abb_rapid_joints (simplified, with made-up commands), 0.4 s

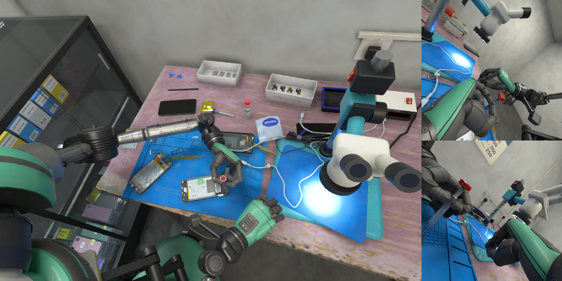R joints 24 21 -61 106 -42 -53 67, 494 46 50, 61 10 -79, 76 24 61, 0, tips 13 40 123, 21 48 125, 4 50 125, -12 51 122, -28 53 109. L joints 29 40 -33 72 131 -82 -18, 412 144 81, -67 -72 -16, -73 68 2, 0, tips 19 -38 105, 19 -54 107, 7 -45 63, -10 -43 56, -22 -41 51. Torso joints 245. Camera 362 -77 694, 13 52 -84, 88 -45 -15
T_ROB_R: MoveAbsJ [23.8,20.6,-61.2,105.9,-41.7,-53.1,66.7], v10, fine, tool0;
T_ROB_R: g_MoveTo 0.0;
T_ROB_R: Set_thumb [13.1,39.7,123.1];
T_ROB_R: Set_index [21.1,48.4,124.9];
T_ROB_R: Set_middle [4.2,49.6,125.0];
T_ROB_R: Set_ring [-12.3,51.0,121.8];
T_ROB_R: Set_little [-27.8,52.8,109.2];
T_ROB_L: MoveAbsJ [29.2,40.5,-33.5,71.6,130.7,-82.4,-17.5], v10, fine, tool0;
T_ROB_L: g_MoveTo 0.0;
T_ROB_L: Set_thumb [19.0,-37.8,105.5];
T_ROB_L: Set_index [18.9,-54.3,107.2];
T_ROB_L: Set_middle [6.8,-45.3,62.8];
T_ROB_L: Set_ring [-10.4,-43.0,56.3];
T_ROB_L: Set_little [-21.8,-41.3,51.1];
Set_torso [245.1];

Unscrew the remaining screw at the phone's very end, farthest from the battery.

T_ROB_R: MoveAbsJ [23.8,20.6,-61.2,105.9,-41.7,-53.2,66.7], v10, fine, tool0;
T_ROB_R: g_MoveTo 0.2;
T_ROB_R: Set_thumb [14.7,42.4,122.7];
T_ROB_R: Set_index [21.1,50.4,124.9];
T_ROB_R: Set_middle [4.3,49.6,124.6];
T_ROB_R: Set_ring [-12.3,50.9,121.8];
T_ROB_R: Set_little [-27.7,53.4,109.2];
T_ROB_L: MoveAbsJ [16.4,45.0,-26.4,83.8,133.6,-66.1,-16.2], v150, fine, tool0;
T_ROB_L: Set_thumb [19.7,-53.1,97.4];
T_ROB_L: Set_index [22.0,-39.5,96.3];
T_ROB_L: Set_middle [6.8,-44.9,63.2];
T_ROB_L: Set_ring [-10.6,-42.6,56.3];
T_ROB_L: Set_little [-21.2,-41.0,51.7];
